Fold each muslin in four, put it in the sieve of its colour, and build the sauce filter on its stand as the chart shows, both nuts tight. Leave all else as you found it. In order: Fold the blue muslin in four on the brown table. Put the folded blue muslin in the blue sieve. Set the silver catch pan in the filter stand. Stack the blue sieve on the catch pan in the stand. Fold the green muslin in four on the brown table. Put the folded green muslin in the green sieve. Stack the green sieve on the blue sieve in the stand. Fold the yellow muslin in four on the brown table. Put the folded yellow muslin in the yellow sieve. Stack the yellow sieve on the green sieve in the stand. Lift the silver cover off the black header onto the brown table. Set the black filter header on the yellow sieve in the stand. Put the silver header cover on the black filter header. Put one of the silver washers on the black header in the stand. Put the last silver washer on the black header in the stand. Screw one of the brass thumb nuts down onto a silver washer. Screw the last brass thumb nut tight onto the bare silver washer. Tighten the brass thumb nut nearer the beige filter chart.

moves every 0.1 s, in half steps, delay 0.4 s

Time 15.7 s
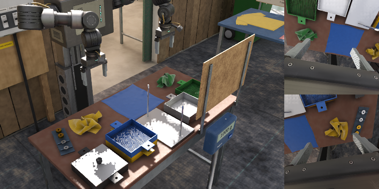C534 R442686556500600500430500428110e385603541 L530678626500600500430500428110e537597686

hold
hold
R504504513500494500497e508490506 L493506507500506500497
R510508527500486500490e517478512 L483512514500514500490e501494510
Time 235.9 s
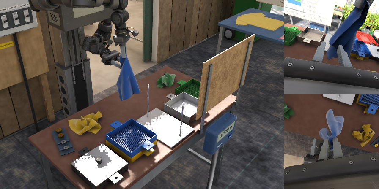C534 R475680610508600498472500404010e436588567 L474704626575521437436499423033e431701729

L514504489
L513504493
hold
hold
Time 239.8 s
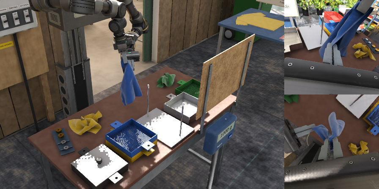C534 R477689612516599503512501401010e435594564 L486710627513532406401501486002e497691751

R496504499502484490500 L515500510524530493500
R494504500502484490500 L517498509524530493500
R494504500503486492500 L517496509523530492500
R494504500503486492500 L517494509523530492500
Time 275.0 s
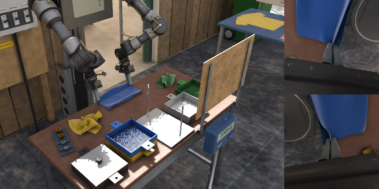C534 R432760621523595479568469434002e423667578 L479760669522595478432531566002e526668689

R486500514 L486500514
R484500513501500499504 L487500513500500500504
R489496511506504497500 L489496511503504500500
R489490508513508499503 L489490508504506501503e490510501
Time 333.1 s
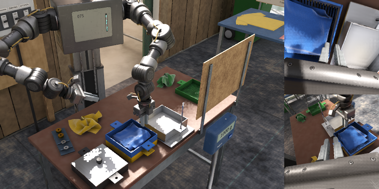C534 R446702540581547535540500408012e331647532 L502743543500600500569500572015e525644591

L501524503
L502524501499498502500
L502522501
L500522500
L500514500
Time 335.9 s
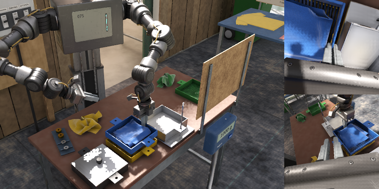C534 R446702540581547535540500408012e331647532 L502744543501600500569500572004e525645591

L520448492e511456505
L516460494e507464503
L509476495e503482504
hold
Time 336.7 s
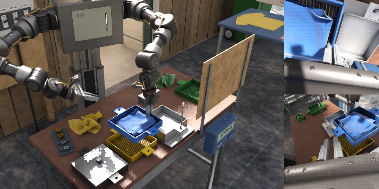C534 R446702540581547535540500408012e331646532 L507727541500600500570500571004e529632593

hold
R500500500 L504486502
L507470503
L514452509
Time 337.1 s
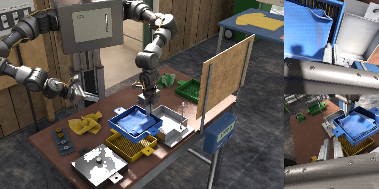C534 R446702540581547535540500408012e331647532 L507726541500600500570500571004e529632593

L519444516
L523444522499498502500
L525450526
L532462531
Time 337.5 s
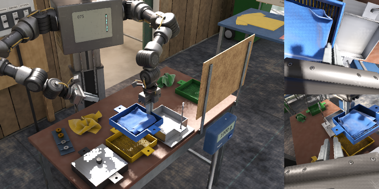C534 R446702540581547535540500408012e331647532 L508723541500600500570500571004e530630593

L537468538
L544474546
L547476550e549466546
L551482551e544464546
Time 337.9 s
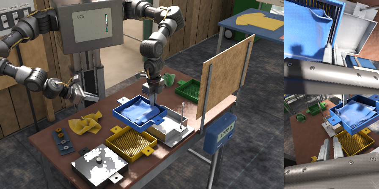C534 R446702540581547535540500408012e331647532 L513713545500600499569501572004e536623598

L549484550e542468547
L547492550
L543494545
L542498542
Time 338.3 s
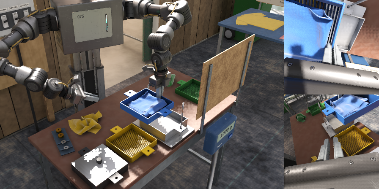C534 R446702540581547535540500408012e331647532 L522708554500600500570501572004e545618606

L540498542
L540500542
L538500541
L537502538
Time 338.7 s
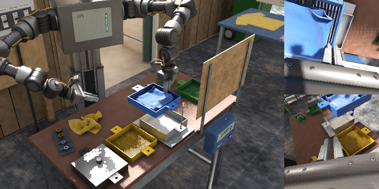C534 R446702540581547535540500408012e331647532 L531707564500600500569501572004e553614615

L534504536
L528504529
L519504520
L510502512
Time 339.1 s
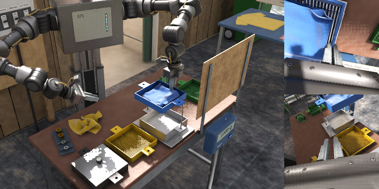C534 R446702540581547535540500408012e331647532 L539707572500600500570500572004e560614623

hold
hold
hold
L500500500
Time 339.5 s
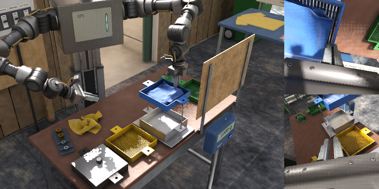C534 R446702540581547535540500408012e331647532 L544708577500600500570501572004e564615629

L502502501
L503506504
L501508503
L499510502
L498510499
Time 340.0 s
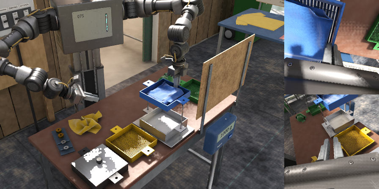C534 R446702540581547535540500408012e331647532 L544708577500600500569500572004e565615630

L500510500500502500500
L499512502
L499514502
L500498500502500501500
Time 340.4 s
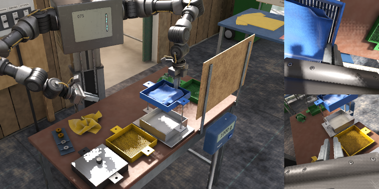C534 R446702540581547535540500408012e331647532 L544710577500600499569501572004e565616630

L500492500
hold
hold
hold
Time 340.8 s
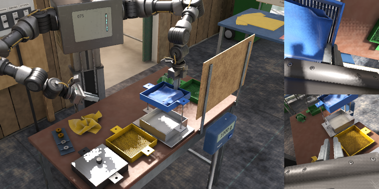C534 R446702540581547535540500408012e331647532 L544712577500600498570501572004e565618630

hold
L499498502499500502500
L497496501501502503500
L496496500
L496498498501502503500
L498498499503502504500
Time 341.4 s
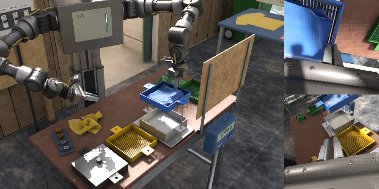C534 R446702540581547535540500408012e331647532 L544711577500600499570501572004e565617630

L498500499
L500500500503500504500
L499500502
L499500502503500504500
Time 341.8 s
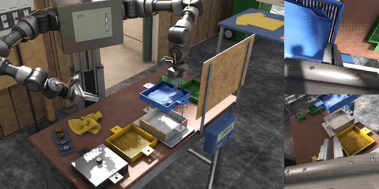C534 R446702540581547535540500408012e331647532 L544711577499600500570500571004e565617629

L499502502501500503500
L500502500
L500504500
L498504499
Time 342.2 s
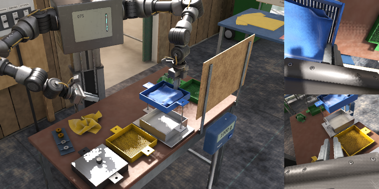C534 R446702540581547535540500408012e331647532 L544711577498600502570500571004e564617628

L497506501
L500506500
L500508500
L500508500
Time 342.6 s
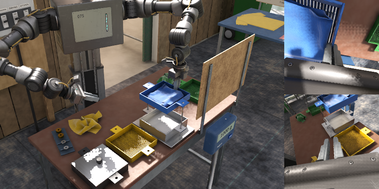C534 R446702540581547535540500408012e331647532 L544712577497600503570500571004e564618628

hold
hold
hold
L498506499
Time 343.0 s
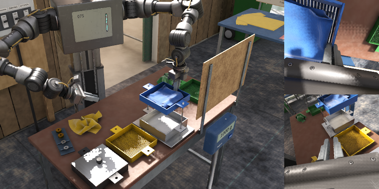C534 R446702540581547535540500408012e331647532 L544714577497600503570500571004e564619628

L500516500
L500530500
L500538500497500501500
L500542500
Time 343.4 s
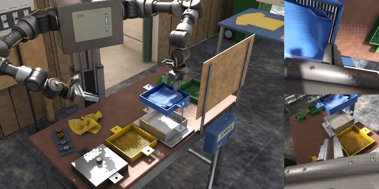C534 R446702540581547535540500408012e331647532 L544714577497600503570500571004e564620628

L500542500
L498542499
L497542501
L498540499
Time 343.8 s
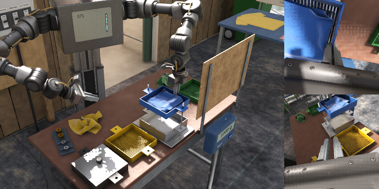C534 R446702540581547535540500408012e331647532 L544721577497600503570500571004e564623627

L500542500
L500542500
L500542500e497520492
L500532500497500501500e498514495
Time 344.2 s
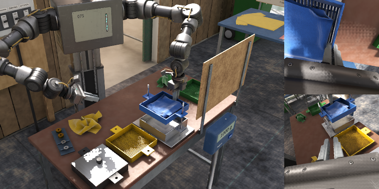C534 R446702540581547535540500408012e331647532 L544730577497600503570501571004e564629625

L500522500
L500512500
L499506502
hold
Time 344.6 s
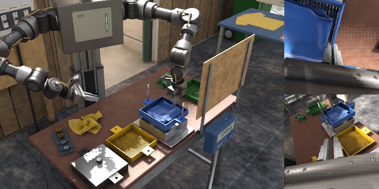C534 R446702540581547535540500408012e331647532 L544738577497600503570501571004e563634624

hold
hold
L498500499
L498502499
L500506500
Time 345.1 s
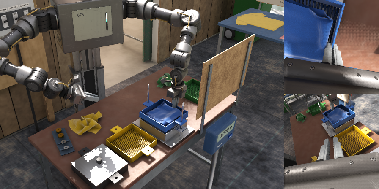C534 R446702540581547535540500408012e331646532 L544741577497600502570501571004e563636623

L499506502
L499506502
L499506502500500500500
L500506500
L498506499
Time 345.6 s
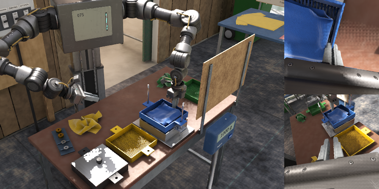C534 R446702540581547535540500408012e331646532 L544741577497600502570501571004e563637623

L498504499
L500504500
L500504500
L500498500
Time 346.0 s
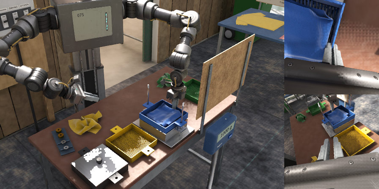C534 R446702540581547535540500408012e331646532 L544743577497600502570500571004e562638623

hold
hold
hold
hold
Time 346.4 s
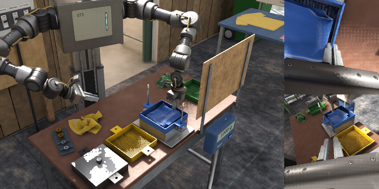C534 R446702540581547535540500408012e331646532 L544743577496600503570501571004e562638622

hold
L500500500500500500510
hold
hold
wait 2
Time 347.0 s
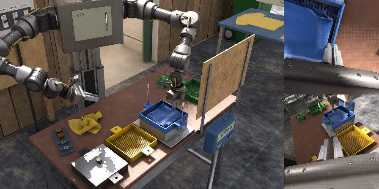C534 R446702540581547535540500408012e331646532 L544743577497600502570501571004e562638622

hold
L500492500
L500482500
L500470500
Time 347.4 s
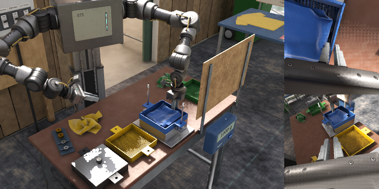C534 R446702540581547535540500408012e331646532 L544743577497600502570501571014e562638622

L501462503500498500503
L502454505498494499500
L506448512499490497507
L509444527497488496500
L515444538497484496504
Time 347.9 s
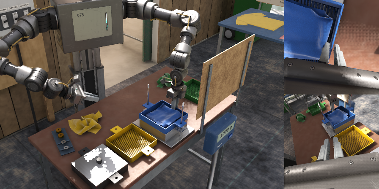C534 R446702540581547535540500408012e331646532 L544740577497600502570501571014e563636623

L518448546497480496500
L518458551499478497503
L512466553501474498500
L508472553501468498504
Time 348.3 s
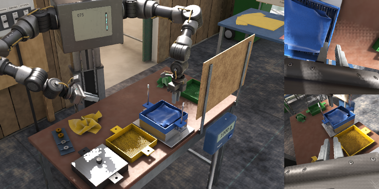C534 R446702540581547535540500408012e331646532 L545731579498600501566500575021e565630627

L501478554500464500500e518484549
L499480557500462500503
L497484561502464501500
L494488562502464501500
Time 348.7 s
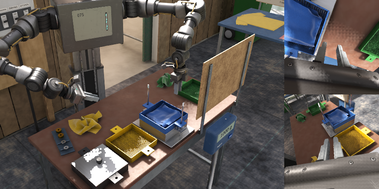C534 R446702540581547535540500408012e331646532 L548722589500600499554500584028e571625638

L495492551500470500500
L494496539500478500500
L496498522502488501500
hold
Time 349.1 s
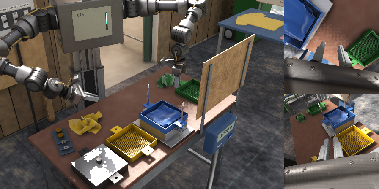C534 R446702540581547535540500408012e331646532 L548718600501600500532500595035e574623648

L500500500500500500500
hold
hold
B498500504
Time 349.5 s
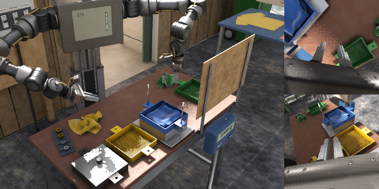C534 R446702541581547535540500408012e331646532 L547717608501600500516500599035e576623655

B490500516
B480499534
R501496507 B470499551
R502494513 L500498513 B463498561
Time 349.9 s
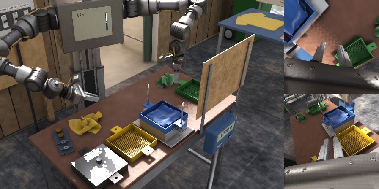C534 R446702540581547535540500408012e331646532 L547717608501600500516500599035e576623655

B458498567
L498498506 B458497569
L498498499 B461498564
B468498553
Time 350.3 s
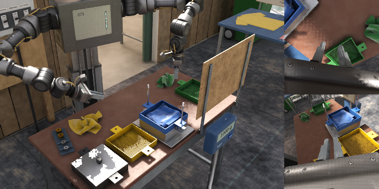C534 R453702549577547542548500412012e340646532 L548717625501600500507499600035e573623675

L501500493 B476499538
B487499522
R501502493 L501502493
R500502492 L502502490
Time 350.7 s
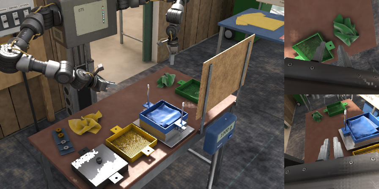C534 R466701574568547556564500423012e358646534 L544717667501600500488500599035e559623720

hold
hold
hold
R498498504
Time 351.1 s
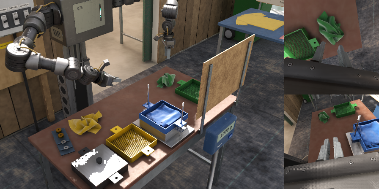C534 R469701584563548561569499428012e365646535 L540716682501600500480501598035e551623736

hold
hold
hold
hold
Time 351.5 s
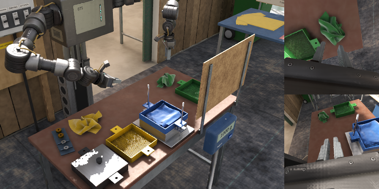C534 R469701583563547561569500428012e364646535 L540717681501600500480500598035e551623735

hold
L497504500500492500500 B500500500
L493508496500484500500
L489514491500474500500
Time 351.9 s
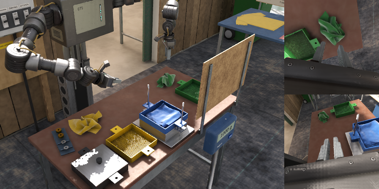C534 R469702582563547561569500428012e364646535 L540717681501600500480500598035e551623735

L486518488500466500500
L486520488500460500500
L486522488500460500500
L487522490500460500500
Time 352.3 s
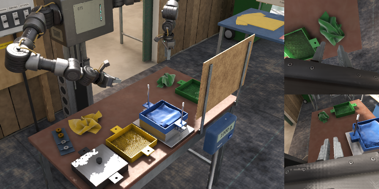C534 R469702583563547561569500428012e364646535 L540717681501600500476500597035e551624735

L485522490500460500500
L486520488499460501500
L486520488499462501500
L487520490500462500500e502510482
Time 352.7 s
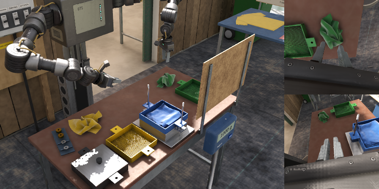C534 R469702583563547561569500428012e364646535 L537721679501600500452500588035e552627731

L486520491500462500500e501506477
L487520490500460500500e500512480
L486522488500460500500e502516484
L489522488500460500500
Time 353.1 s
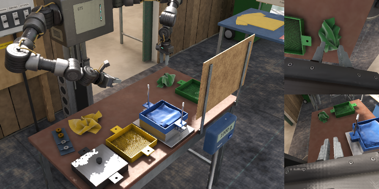C534 R469702583563547561569500428012e364646535 L535725676500600500430500572035e552630728

L487522490500460500500
L490520490499462499500
L487520490499462499500
L489520488500462500500
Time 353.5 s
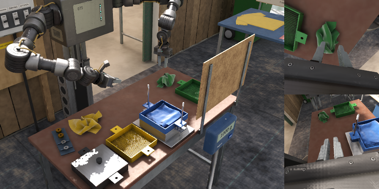C534 R469702583563547561569500428012e365646535 L532730674500600500414500551035e553632724

L489520488500460500500
L489518488501460499500
L488518487500462497500
L488518487500462497500e496514473
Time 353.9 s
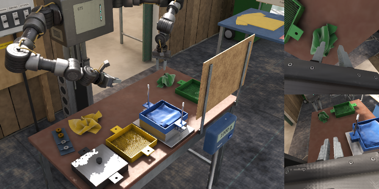C534 R469702583563547561569500428012e364646535 L530734672501600500403501526035e553636720

L488518487500462497500e498510474
L489518488500460497500
L487520490500460497500
L489520488500460500500
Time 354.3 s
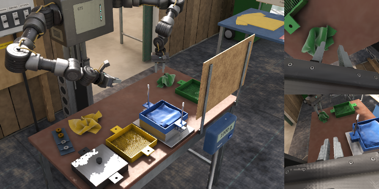C534 R469702583563547561569500428012e364646535 L527738670501600501400501499035e552640716

L490520490500462500500
L492520491501462499500
L493522493500462497500
L494522494500460497500
